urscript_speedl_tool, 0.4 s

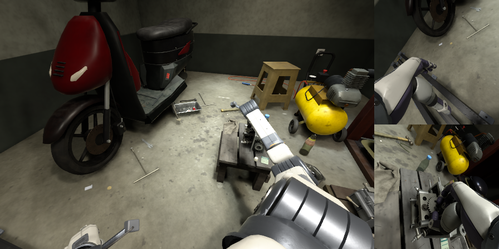R 369 548 700, 7 100 5, 78 -9 63, 11, tips 17 27 107, 18 63 107, 6 44 74, -10 40 66, -21 39 60. L -238 541 144, 0 100 0, 69 0 -72, 96, tips 15 12 123, 21 -106 124, 4 -106 125, -13 -107 122, -28 -104 102. Base. Camera 888, 0 59 81, 100 0 0

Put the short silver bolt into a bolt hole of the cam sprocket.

speedl(in_tool([-0.017, -0.006, -0.002, 0.01, -0.02, 0.25]), a=5) # right
rq_move(240) # right
set_thumb([0.000, -0.004, -0.002]) # right
set_index([0.000, -0.005, -0.003]) # right
set_middle([0.000, 0.000, -0.011]) # right
set_ring([0.000, -0.001, -0.006]) # right
set_little([0.001, 0.001, -0.006]) # right
speedl(in_tool([0.000, 0.000, 0.000, 0.00, 0.00, 0.00]), a=5) # left
rq_move(0) # left
set_thumb([0.000, 0.000, 0.000]) # left
set_index([0.000, 0.000, 0.000]) # left
set_middle([0.000, 0.000, 0.000]) # left
set_ring([0.000, 0.000, 0.000]) # left
set_little([0.000, 0.000, 0.000]) # left
set_base([0.000, 0.000, 0.000])
